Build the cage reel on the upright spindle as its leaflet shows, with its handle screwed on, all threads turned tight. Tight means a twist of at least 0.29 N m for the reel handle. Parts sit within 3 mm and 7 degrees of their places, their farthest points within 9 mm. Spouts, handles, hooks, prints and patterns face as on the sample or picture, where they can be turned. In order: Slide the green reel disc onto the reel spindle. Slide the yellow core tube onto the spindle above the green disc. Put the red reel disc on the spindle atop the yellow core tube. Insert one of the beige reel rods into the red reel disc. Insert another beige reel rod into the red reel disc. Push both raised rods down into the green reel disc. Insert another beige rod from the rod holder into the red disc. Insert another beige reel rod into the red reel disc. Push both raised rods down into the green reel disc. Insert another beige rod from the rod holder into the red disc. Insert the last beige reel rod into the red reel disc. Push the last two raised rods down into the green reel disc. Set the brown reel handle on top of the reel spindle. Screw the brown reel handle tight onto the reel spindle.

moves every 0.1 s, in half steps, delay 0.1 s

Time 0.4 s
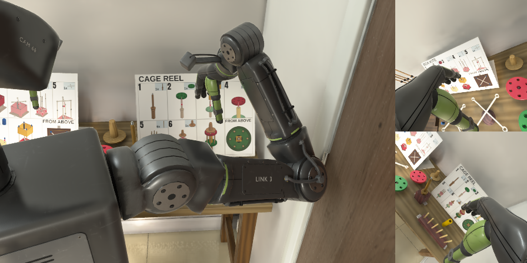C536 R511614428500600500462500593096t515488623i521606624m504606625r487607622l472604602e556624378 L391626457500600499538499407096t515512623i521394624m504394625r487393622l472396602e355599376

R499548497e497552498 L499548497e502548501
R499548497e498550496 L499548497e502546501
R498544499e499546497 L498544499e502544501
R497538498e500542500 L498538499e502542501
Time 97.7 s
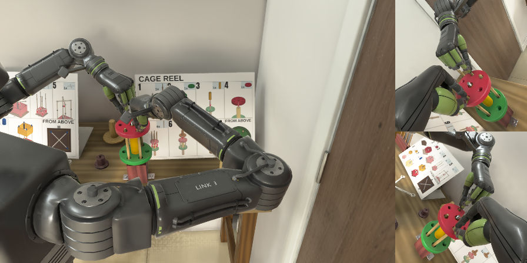C536 R463647455483596524446471579000t515540623i517553626m506544569r490541561l478540555e536619370 L449648472526596486417529547000t515460623i517447626m506457569r490459561l479460555e359633456

R563498490493506495500l501498503 L455452484500478500500i499489500l500500503
R583514489490508493500l500500502 L441450479500472500500i499494499r500500502
R593526488488508492500t500498501r500500501 L435450478500468500500r500500501
R597534489488508492500 L434452477500464500500l500501501
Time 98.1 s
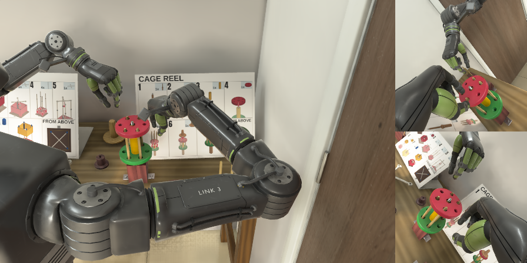C536 R479649453488598518449478583010t515529624i516564626m506544574r490540565l479539559e539617364 L439638469528596491409529531008t515469624i516436626m506457574r490460565l478460558e346631455

R597538489488508492500t500501500 L434452477500464500500
R594542489488510492500t500501500e506500470 L435454478500466500500e419470474
R593544491487510494500e505502475 L438456477500468500500t500499500
R592542490489508495500e504502481 L447462481498474499500
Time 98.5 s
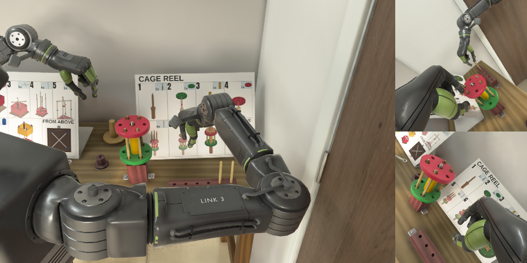C536 R501658450495599510454489588009t515530624i516565626m506544574r490540566l478539559e541618355 L424627464529596499405529506008t515470624i516436625m506457574r490460566l478461559e327625449

R587540489489508495500 L459468486498480499500
R576534491490508493500 L472480491499486502500
R561526493492506494500 L483488493499492502500
R539518495495504497500 L491494496500496500500
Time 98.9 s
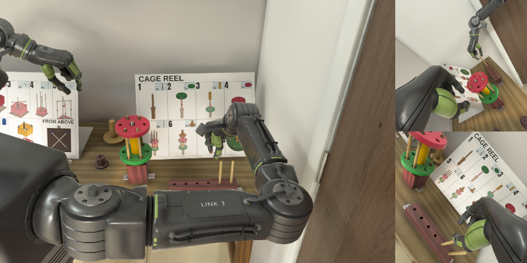C536 R519667448499600502459498591009t515530624i516565626m506544574r490540566l478539559e542619352 L417622462529596503405529492007t515469624i516436625m506457574r490460566l478461559e317621444

R523510499497502498500 L497496498
R509502497
R501498498t500501500
hold
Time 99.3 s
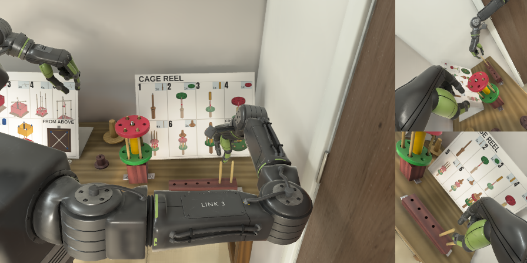C536 R524669448500600500460500592009t515530624i516565626m506544574r490540566l478539559e542620352 L416621462529596503405530491007t515469624i516436625m506457574r490460566l478461559e316620444

hold
R498504499
R498510499
R499518502
R499522502t500504500i500496500
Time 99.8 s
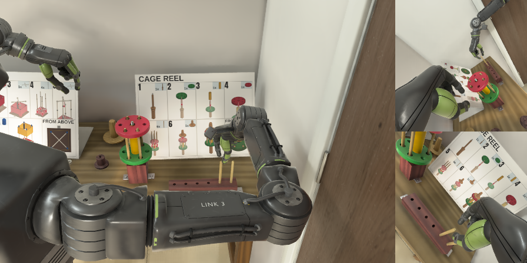C536 R524670448500600500460500592008t515531624i516565626m506544574r490540566l478539559e542620352 L416621462529596503405529491007t515469624i516436625m506457574r490460566l478461559e316620444

R498518499
R498512499t500504500i500496500
Rt500504500i500496500
Rt500504500i500496500
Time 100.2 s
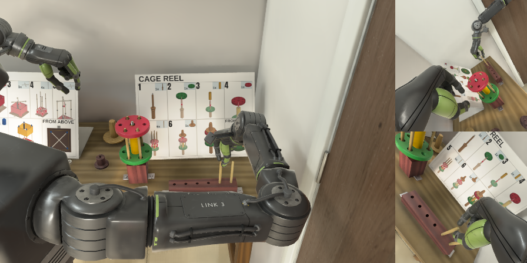C536 R524675448500600500460500592003t515534624i516561626m506544574r490540566l478539559e541622353 L416621462529596503405529491007t515469624i516436625m506457574r490460566l478461559e316620444

Rt500504500i501496500
Rt500504500i501495500
Rt500501499i500498499
Rt501504498i501495498m500500498r500500498l500500499
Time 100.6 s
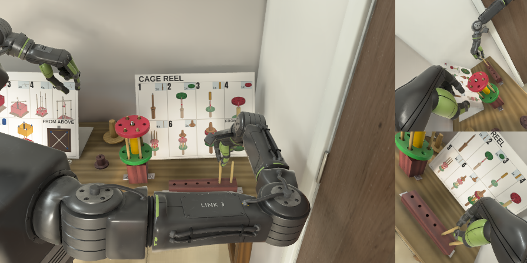C536 R524675448500600500460500592000t515537625i516558626m506544574r490540566l478539559e541622353 L416621462529596503405529491007t515469624i516436625m506457574r490460566l478461559e316620444

Rm500500497r500500497l501500497
R499490497t501506498i501494498m500500497
R499478497t500506499m500500497r500500497
R497460498m500500497l500500498
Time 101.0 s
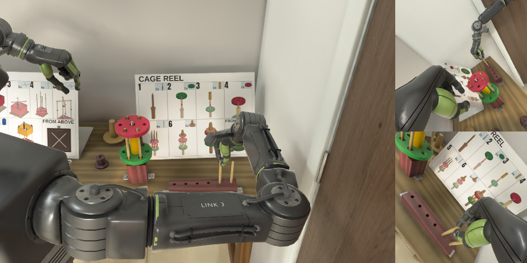C536 R524674448500600500460500592000t515538624i516557625m506544572r490540563l479539557e541622353 L416621462529596503405529491007t515469624i516436625m506457574r490460566l478461559e316620444

R489446498i501494499m500500497r500501498
R473436496500496500500m500500497r500501498l500501498
R455432496500492500500t501506498i501493498
R437430496500490500500e499476516
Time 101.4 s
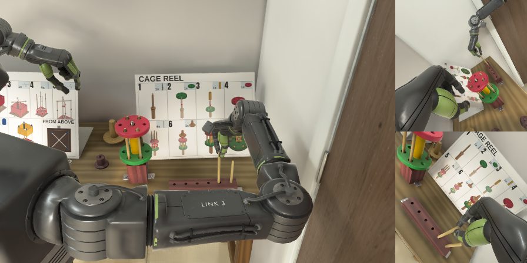C536 R521664448500600500459500591000t515538624i516557626m507544568r490541561l479540555e542619353 L416621462529596503405529491007t515469624i516436625m506457574r490460566l478461559e316620444

R424430494500490500500m500500499r500501499l500500499e498470521
R420430494500488500500
R419430491500488500500
R421426492500488500500
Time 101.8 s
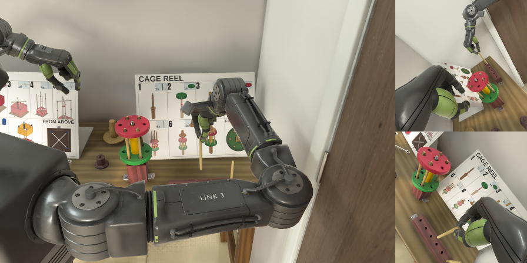C536 R506649447500600500452500588000t515538624i516556626m507544567r490541559l478540554e541613356 L416621462529596503405529491007t515469624i516436625m506457574r490460566l478461559e316620444

R421428492500488500500
R420428494500488500500
R420430494500488500500
R421430492500488500500
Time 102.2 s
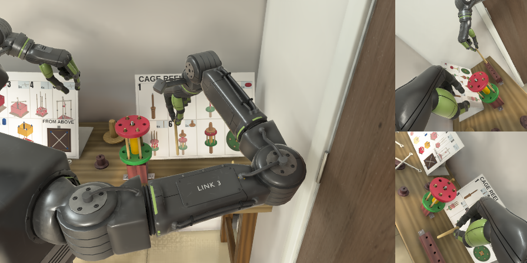C536 R488633446500600500444500583000t515538624i516556626m507544567r490542559l478540554e539607365 L416621462529596503405529491007t515469624i516436625m506457574r490460566l478461559e316620444

R422430493499488502500e475456548
R424438501499488502500
R426450510500488500500
R430466520500488500500
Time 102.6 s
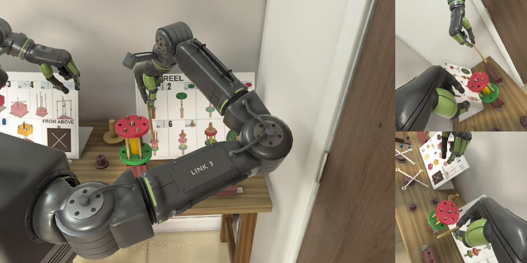C536 R471618445500600500436500577000t515538624i516556626m507544567r490542559l478540554e533598375 L416621462529596503405529491007t515469624i516436625m506457574r490460566l478461559e316620444

R433478532500488500500
R439494543502488501500
R446508551502488501500
R457516548500490500500e458502547
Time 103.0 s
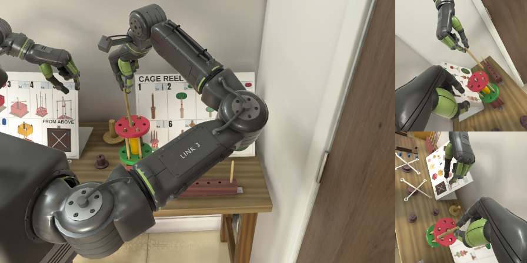C536 R455614452500600500429500571000t515538624i516556626m507544567r490542559l478540554e524595389 L416621462529596503405529491007t515469624i516436625m506457574r490460566l478461559e316620444

R468518544502494501500e465502537
R480514530502496501500
R489508517
R495504507
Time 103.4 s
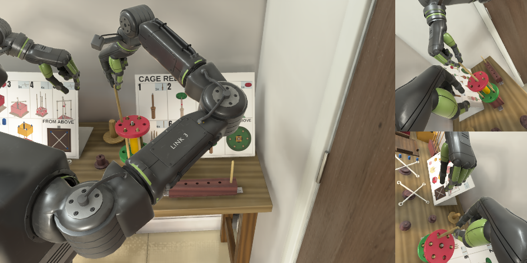C536 R448618462500600499425500567000t515538624i516556626m507544567r490542559l478540554e516595397 L416621462529596503405530491007t515469624i516436625m506457574r490460566l478461559e316620444

R500500500
hold
hold
hold
hold
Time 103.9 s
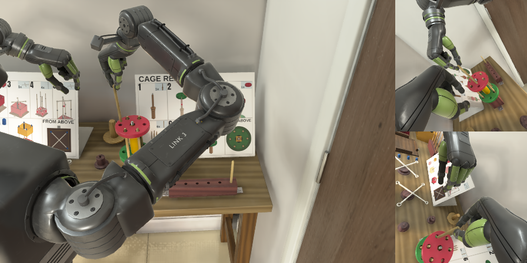C536 R447618463500600500425500567000t515538624i516556626m507544567r490542559l478540554e515596398 L416621462529596503405530491007t515469624i516436625m506457574r490460566l478461559e316620444

R503498495
hold
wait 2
R499502497
R498506499
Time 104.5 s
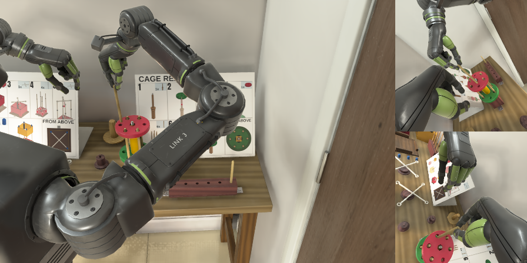C536 R447618463500600500425500567000t515538624i516556626m507544567r490542559l478540554e515596398 L416621462529596503405530491007t515469624i516436625m506457574r490460566l478461559e316620444

R497512501
R496514499
R498514499
R501512498
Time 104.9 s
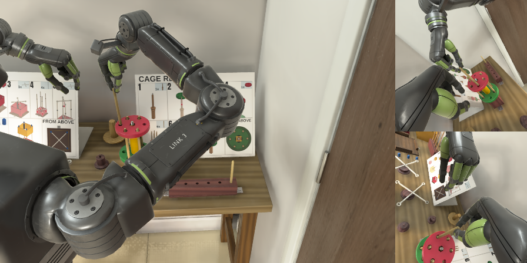C536 R446621464500600500425500567000t515538624i516556626m507544567r490542559l478540554e515597398 L416621462529596503405530491007t515469624i516436625m506457574r490460566l478461559e316620444

R502508497
R503504495
hold
hold
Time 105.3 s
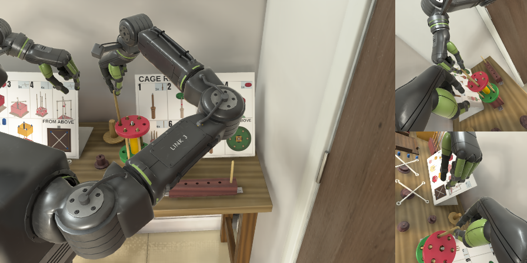C536 R447623464500600500425500567000t515538624i516556626m507544567r490542559l478540554e516598398 L416621462529596503405530491007t515469624i516436625m506457574r490460566l478461559e316620444

R501502498500498500500
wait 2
Rt501505499i501496499
Rt500502500i500499500
Rt500499500i500501500
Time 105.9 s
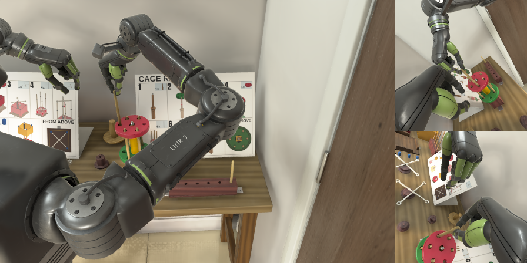C536 R446623464500600500425500566000t515538624i516556626m507544567r490542559l478540554e516599398 L416621462529596503405530491007t515469624i516436625m506457574r490460566l478461559e316620444

Rt500497500i500503500
Rt500495500i499505500
Rt500493500i499507500m500500502r500500502l500500502
R501496496t500495500i499505500m500501504r500500503l500500503
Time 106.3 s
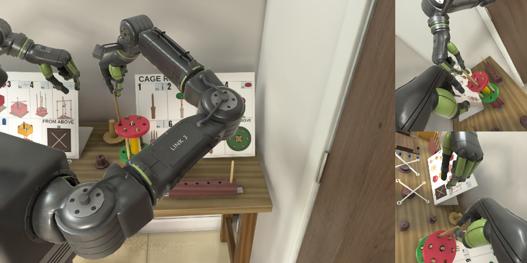C536 R447624464500600500425500566001t515535624i516559626m507544567r490542559l478540554e516599398 L416621462529596503405530491007t515469624i516436625m506457574r490460566l478461559e316620444

Rr500500503l500500503
Rm500501503
Ri500499500r500500502l500500502
R501496498m500500502r500500502
R501492498
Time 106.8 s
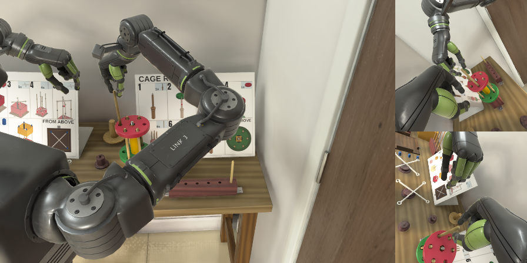C536 R446623463500600500425500566009t515530624i515564626m507545571r490542563l478540557e516599398 L416621462529596503405530491007t515469624i516436625m506457574r490460566l478461559e316620444

R502486497r500499501l501500501
R509476494500502500500m499499501r500499501
R522470493500506500500
R549476488500510500500m500499501r500499501l500499501
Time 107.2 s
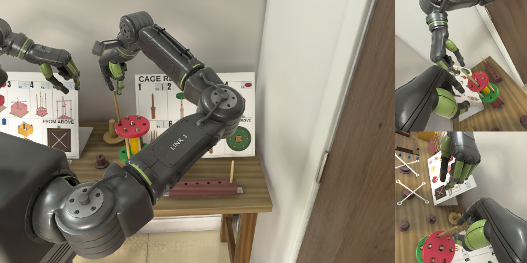C536 R447621463500600500425500566008t515530624i515563626m506545573r490541565l478540559e516597398 L416621462529596503405530491007t515469624i516436625m506457574r490460566l478461559e316620444

R576486484500514500500m500499501e541498458
R596494480500520500500r500500501e548500448
R601498479500522500500e546508447
R598502480500520500500e543510444
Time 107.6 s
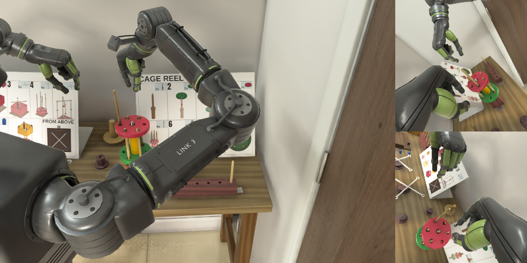C536 R462617461500600500433500574008t515530624i515563626m506543574r490540566l478539559e523596389 L416621462529596503405530491007t515469624i516436625m506457574r490460566l478461559e316620444

R594508479500520500500
R590518481500520500500
R587530482500520500500
R582542483500522500500
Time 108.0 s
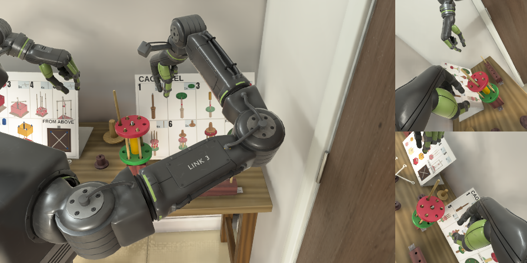C536 R483620457499600500446500584008t515530624i515563626m506543574r490540566l478539560e533600377 L416621462529596503405530491007t515469624i516436625m506457574r490460566l478461559e316620444

R576550484498522499500
R571560485499520497500
R568570486501520498500e518524452
R566574485500520500500
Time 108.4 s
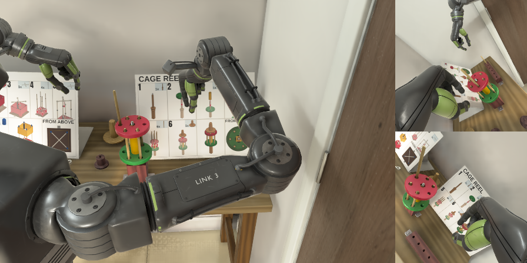C536 R501631454500600500460500592008t515530624i515563626m506543574r490540566l478539560e538606366 L416621462529596503405530491007t515469624i516436625m506457574r490460566l478461559e316620444

R565574486500520500500
R564576488500522500500
R562578487500522500500
R562574487501520498500
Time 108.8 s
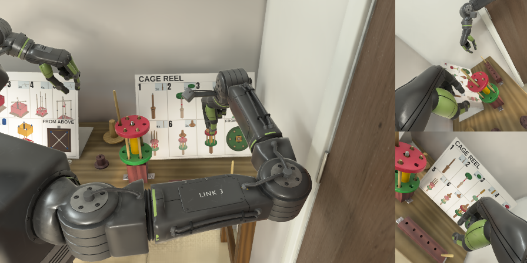C536 R516648451500600500475500597008t515530624i515563626m506543574r490540566l478539560e541612356 L416621462529596503405530491007t515469624i516436625m506457574r490460566l478461559e316620444

R559568487501518498500
R549558488500516500500
R538546490500514500500
R523530494500510500500
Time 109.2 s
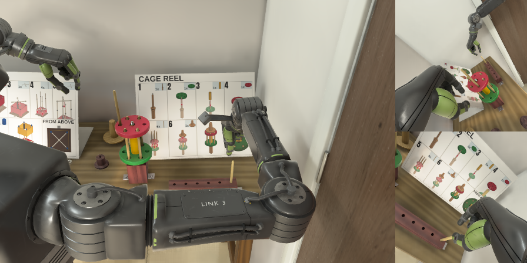C536 R529664449500600500489500599008t515530624i515563626m506543574r490540566l478539560e542617350 L416621462529596503405529491007t515469624i516436625m506457574r490460566l478461559e316620444

R515516496
R507504497501502498500
hold
hold
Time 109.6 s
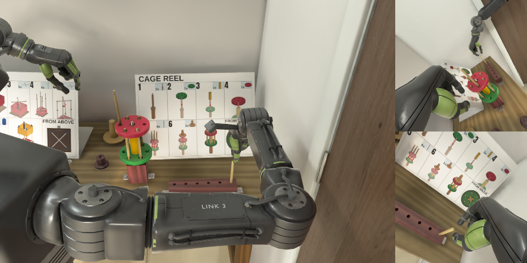C536 R533669448500600500494500600008t515530624i515563626m506543574r490540566l478539560e542619349 L416621462529596503405529491007t515469624i516436625m506457574r490460566l478461559e316620444

hold
hold
R496498499
R494498501
hold
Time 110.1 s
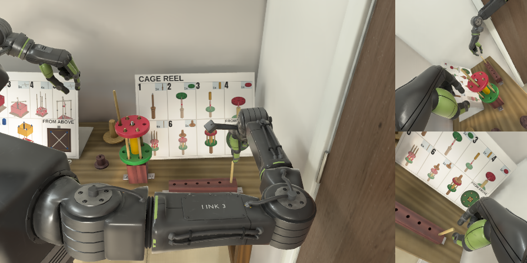C536 R533669448500600500494500600008t515530624i515563626m506543574r490540566l478539560e542618349 L416621462529596503405529491007t515469624i516436625m506457574r490460566l478461559e316620444

hold
R498496499
hold
R498500499
R498506499
R500514500e499498504
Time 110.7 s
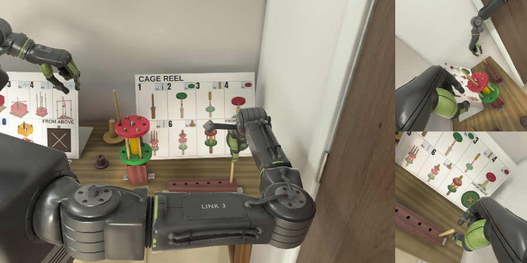C536 R532669449500600500494500600008t515530624i515563626m506543574r490540566l478539560e542619349 L416621462529596503405529491007t515469624i516436625m506457574r490460566l478461559e316620444

R500522500
R498522499t500505500i501494500
R499516497
R499508497t500505500i501493500
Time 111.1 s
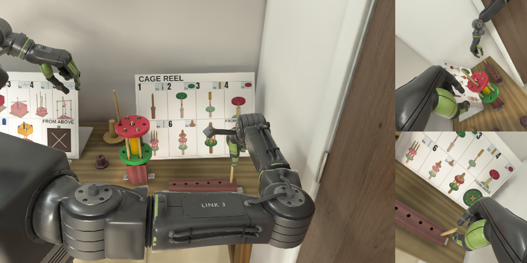C536 R533674449500600500494500600004t515532625i516560626m506543574r490540566l478539560e542619350 L416621462529596503405529491007t515469624i516436625m506457574r490460566l478461559e316620444

Rt500505500i501493500
Rt500505500i501493499
Rt500502499i500496498
Rt500506497i500493497m500500498r500500498l501500498
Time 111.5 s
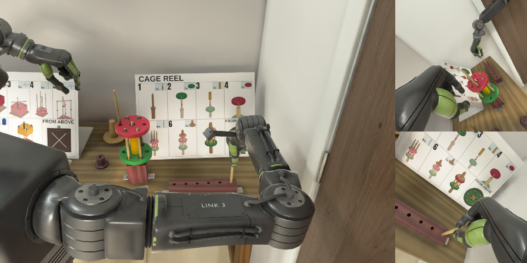C536 R533675449500600500494500600000t515535625i517555626m506543574r490540566l478539560e542620350 L416621462529596503405529491007t515469624i516436625m506457574r490460566l478461559e316620444

Rm500500497r500500497
Rt501508498i501493498m500500497l501500497
R498494499m500500497r500500497
R498486499t501507499m500500497r500500497l500500498
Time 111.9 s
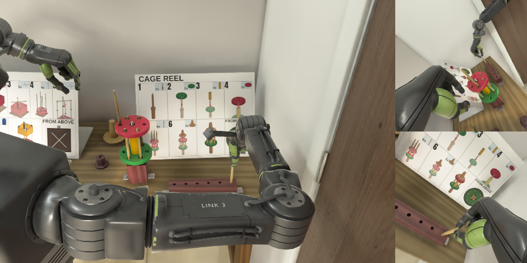C536 R533675449500600500494500600000t515536624i516555626m506543571r490540563l479539557e542620350 L416621462529596503405529491007t515469624i516436625m506457574r490460566l478461559e316620444

R498472499
R496456499m500500497r500501498l500501498
R487444501500494500500
R471434504500488500500
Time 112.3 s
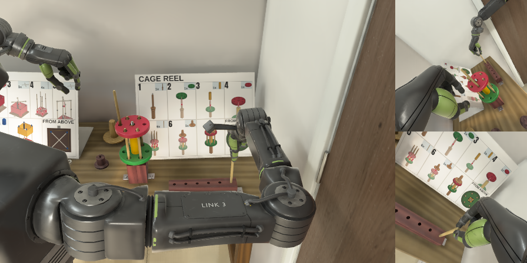C536 R532668449500600500493500600000t515536625i516555626m506543568r490541561l479540555e542618350 L416621462529596503405529491007t515469624i516436625m506457574r490460566l478461559e316620444

R453430509500480500500m500501499r499501498l500501499
R438428513500474500500
R428428516500470500500
R425426517500468500500e491472545 Le500498500
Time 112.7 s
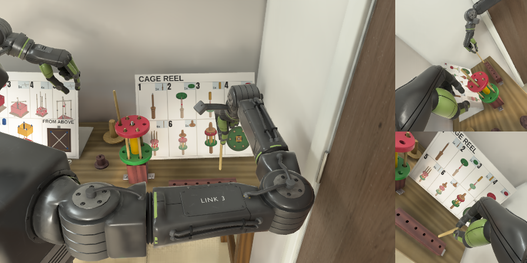C536 R521653451500600500477500597000t515536625i516555626m506544566r490542559l478541554e542615354 L416621462529596503405529491007t515469624i516436625m506457574r490460566l478461559e316620444

R427426515500468500500
R427426515500470500500
R427426515499470502500
R427426515499470502500
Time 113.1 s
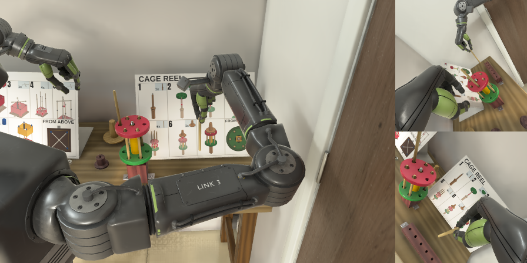C536 R505637455500600500455500589000t515536625i516555626m506544566r490542559l478541553e539609364 L416621462529596503405529491007t515469624i516436625m506457574r490460566l478461559e316620444

R427428515500470500500
R427430515500468500500
R427436515500468500500e464464556
R427448515500470500500
